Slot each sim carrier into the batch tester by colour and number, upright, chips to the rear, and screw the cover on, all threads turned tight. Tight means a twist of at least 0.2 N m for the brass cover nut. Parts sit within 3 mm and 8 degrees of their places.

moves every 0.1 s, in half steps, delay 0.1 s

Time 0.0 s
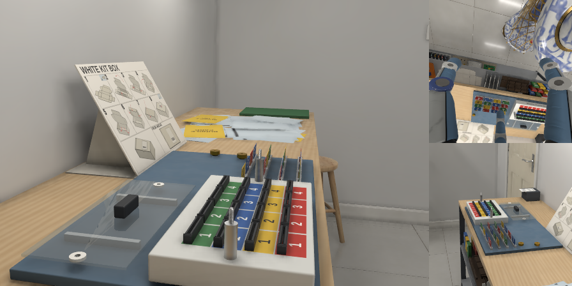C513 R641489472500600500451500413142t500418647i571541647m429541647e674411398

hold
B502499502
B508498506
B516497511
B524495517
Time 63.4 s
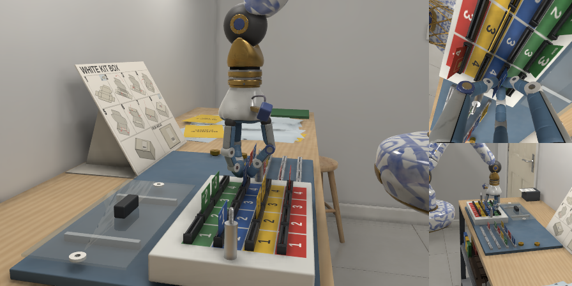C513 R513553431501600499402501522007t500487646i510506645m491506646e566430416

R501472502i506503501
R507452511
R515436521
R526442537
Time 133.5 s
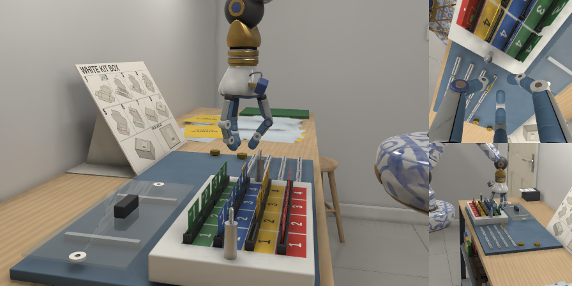C513 R513545453500600500402500520028t500478646i519511647m481511647e567428427

R509548561
R504542535
R502530515
R499514502
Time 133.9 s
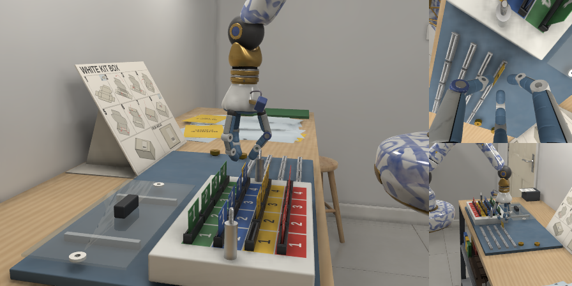C513 R515554467499600500402499521028t500478646i519511647m481511647e561433435

R500504500
hold
hold
hold
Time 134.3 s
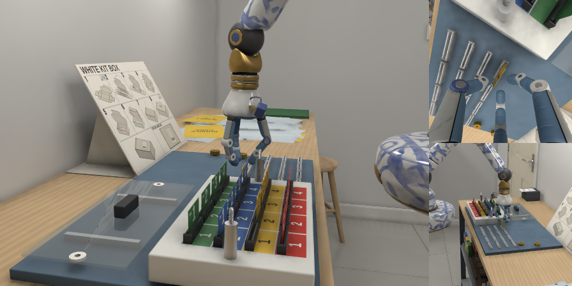C513 R515557468499600501402499521028t500478646i519511647m481511647e560434436

R501512498t500505500i496497500m505497500
R501526498
R500526500t500505500i496497500m505497500
R500518500t500505500i495498500m505497500
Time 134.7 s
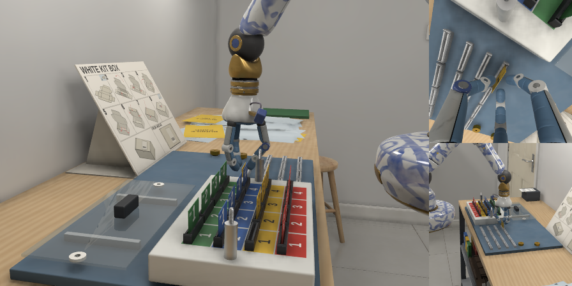C513 R515560468499600501402499521020t500482647i516509647m485509647e559435436

R500508500t500505500i495498500m505497500
Rt500505500i495498500m505497500
Rt500505500i495497500m505497499
Rt500505500i495497500m505497499
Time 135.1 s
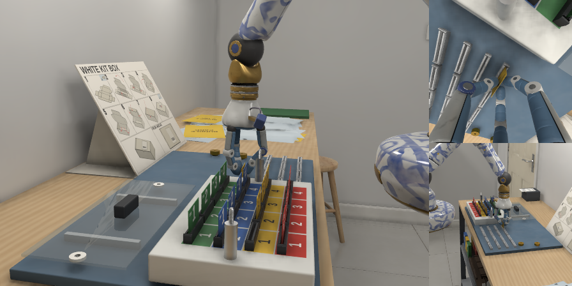C513 R515562468499600501402499521010t500487647i512507647m489506647e557436437

Rt500505500i495497500m505497500
R502498501t500500499i495497500m500499500
R502488501t500502498i497498498m502498498
R501474498t500507497i493495495m507495495
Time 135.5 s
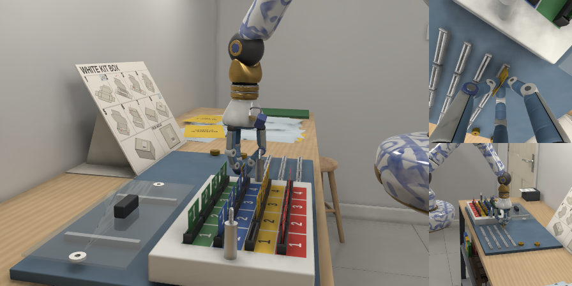C513 R515561468499600501402499521003t500490647i507505648m492505647e558436437

R501450490t500511495i489493492m513493492
R500432479t500512494i488492491m514492491
R499426456i488492492
R497434434
